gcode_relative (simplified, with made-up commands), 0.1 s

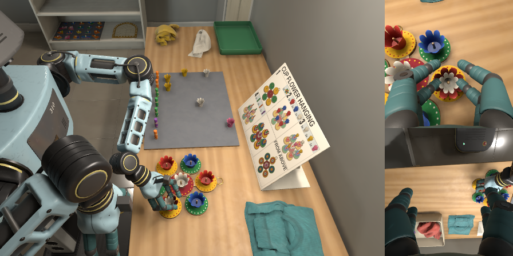R 352 -301 363, 0 0 -100, 0 100 0, 112, tips 19 -66 131, 19 66 131, -19 66 131, -19 -66 131. L 455 -110 63, 62 -18 -77, -28 -96 0, 25, tips 19 21 131, 19 -21 131, -19 -21 131, -19 21 131. Base. Camera 491 -485 881, 4 65 -76, 100 -2 3

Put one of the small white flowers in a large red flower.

G4 P0
